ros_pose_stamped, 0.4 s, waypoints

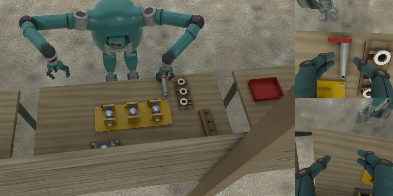R 423 -373 205, 0 0 -100, -19 98 0, 66, tips 0 -42 146, 12 41 147, -12 41 147. L 426 294 65, -1 0 -100, 1 100 0, 46, tips 0 32 145, 12 -31 147, -12 -31 146. Base. Camera 1388 30 1558, -48 8 -87, 12 99 2
right_pose: {position: {x: 0.4233, y: -0.3730, z: 0.2048}, orientation: {x: 0.094, y: -0.996, z: 0.000, w: 0.002}}
right_gripper: {position: 0.0660}
right_thumb: {thumb_x: 0.0000, thumb_y: -0.0423, thumb_z: 0.1455}
right_index: {index_x: 0.0115, index_y: 0.0408, index_z: 0.1468}
right_middle: {middle_x: -0.0115, middle_y: 0.0408, middle_z: 0.1468}
left_pose: {position: {x: 0.4257, y: 0.2939, z: 0.0650}, orientation: {x: -0.006, y: -1.000, z: 0.002, w: 0.004}}
left_gripper: {position: 0.0456}
left_thumb: {thumb_x: 0.0000, thumb_y: 0.0316, thumb_z: 0.1450}
left_index: {index_x: 0.0115, index_y: -0.0308, index_z: 0.1467}
left_middle: {middle_x: -0.0115, middle_y: -0.0313, middle_z: 0.1464}
base: {forward: 0.0000, left: 0.0000, turn_left: 0.000}

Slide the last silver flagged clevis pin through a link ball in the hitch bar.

right_pose: {position: {x: 0.4233, y: -0.3730, z: 0.2047}, orientation: {x: 0.094, y: -0.996, z: 0.000, w: 0.002}}
right_gripper: {position: 0.0658}
right_thumb: {thumb_x: 0.0000, thumb_y: -0.0420, thumb_z: 0.1455}
right_index: {index_x: 0.0115, index_y: 0.0414, index_z: 0.1468}
right_middle: {middle_x: -0.0115, middle_y: 0.0414, middle_z: 0.1468}
left_pose: {position: {x: 0.4264, y: 0.2946, z: 0.0561}, orientation: {x: -0.006, y: -1.000, z: 0.001, w: 0.003}}
left_gripper: {position: 0.0320}
left_thumb: {thumb_x: 0.0000, thumb_y: 0.0206, thumb_z: 0.1430}
left_index: {index_x: 0.0115, index_y: -0.0218, index_z: 0.1447}
left_middle: {middle_x: -0.0115, middle_y: -0.0233, middle_z: 0.1454}
base: {forward: 0.0001, left: 0.0000, turn_left: 0.000}
